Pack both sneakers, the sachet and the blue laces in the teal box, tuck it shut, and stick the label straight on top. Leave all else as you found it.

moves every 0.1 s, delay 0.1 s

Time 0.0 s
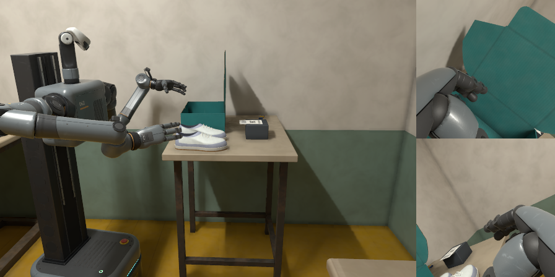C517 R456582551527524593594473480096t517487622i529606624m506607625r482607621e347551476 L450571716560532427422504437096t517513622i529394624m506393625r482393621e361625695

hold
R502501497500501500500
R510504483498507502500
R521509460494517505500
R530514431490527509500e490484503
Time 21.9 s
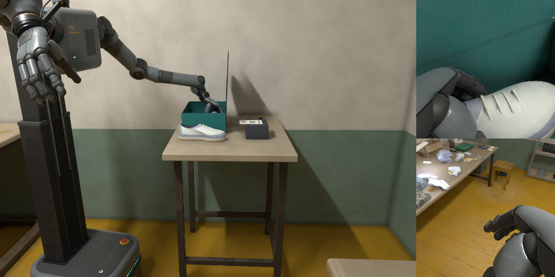C517 R425519426549587510503510401096t517487622i529606623m506607625r482607621e324456488 L505611707497593463400499507064t516493624i527411625m506415625r484419621e405540696

L497451499500498500500t501497500i500501500m500500499r500496500
L496448495500493500500t501491500i500504500m500502499r500497500
L493453490500489500500i500505500
L490466485500485500500t500502500i500501500m500498501
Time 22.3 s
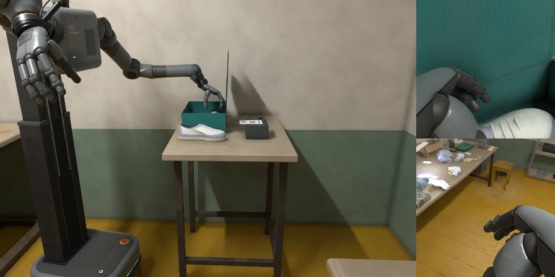C517 R425519426549587510503510401096t517487622i529606623m506607625r482607621e324456488 L503591706500593463400500500058t517489624i527413625m506415624r484414621e394540703

L488478481500481500500t499506500m500497501r500499500
L486484477501480500500m500498500
L484485473501481499500t500504500i500498500m500498500r500499500
L482485469501481499500r500499500
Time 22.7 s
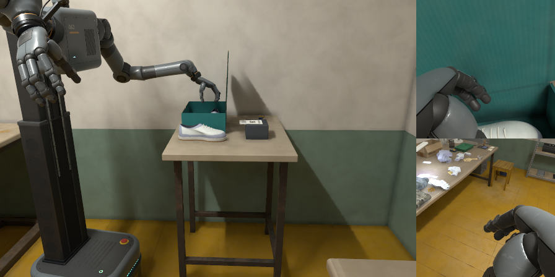C517 R425519426549587510503510401096t517487622i529606623m506607625r482607621e324456488 L497580696512594467405501470064t517493624i527413625m506413625r484413621e378547701

L481485466501481499500t500503500i500498500m500498500r500498500
L480485463501481499500
L479485462501481499500t500502500i500498500m500498500r500498500
L477485459501481499500
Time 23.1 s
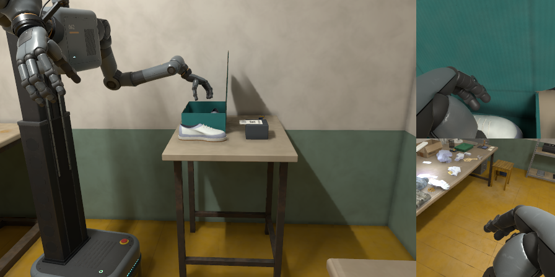C517 R425519426549587510502510401096t517487622i529606623m506607625r482607621e324456488 L489574683522594472415504447068t517495624i527411625m506411625r484411621e371553693

L476486456502481499500t500503500i500497500m500497500r500497500
L476488455503482499500r500497500
L478491456502483499500t500505500i500496500m500496500r500496500
L484499465500484500500r500496500e502505481
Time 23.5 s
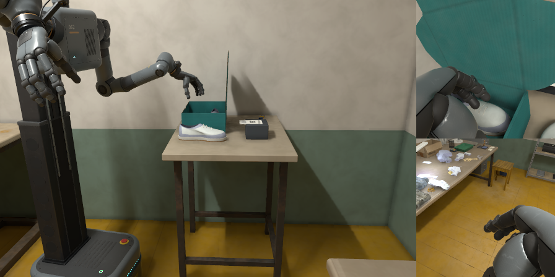C517 R425519426549587510502510401096t517487622i529606623m506607625r482607621e324456488 L479568666531593482434508425073t516498624i528409625m506408625r483408621e366559678

L491506474499484501500t500504500i500496500m500496500r500496500e508502491
L497514481497484501500e512502493
L501520484496483501500t500503500i500497500m500497500r500497500e515502495
L505528486496482501500e519500499
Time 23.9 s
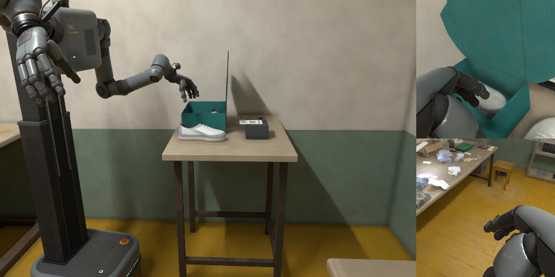C517 R425519426549587510503510401096t517487622i529606623m506607625r482607621e324456488 L475573655535593489458505409083t516503624i528404625m506404625r483404621e370561671

L509534488496481501500m500498500e521500496
L513542491497482501500e523499495
L515544493498485501500e522499492
L513536495499489501500e519498495
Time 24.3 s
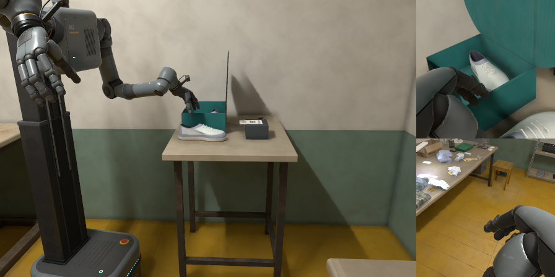C517 R425519426549587510502510401096t517487622i529606623m506607625r482607621e324456488 L480590651537593494483501402086t516504624i528403625m506402625r483402621e379561668

L508524497499492500500e515498500
L504510499e508498502
Le502500501
hold
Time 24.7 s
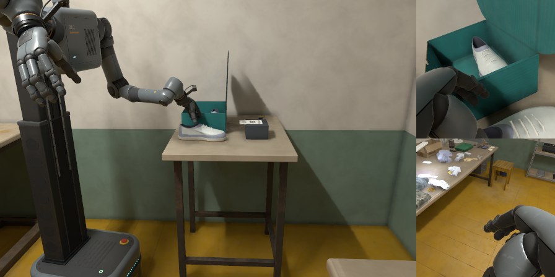C517 R425519426549587510503510401096t517487622i529606623m506607625r482607621e324456488 L482596650537593496490500401086t516504624i528403625m506402625r483402621e384560668

L499500501
L501502501
L504509500
L507516499t501499500i500501500m500501500r500501500
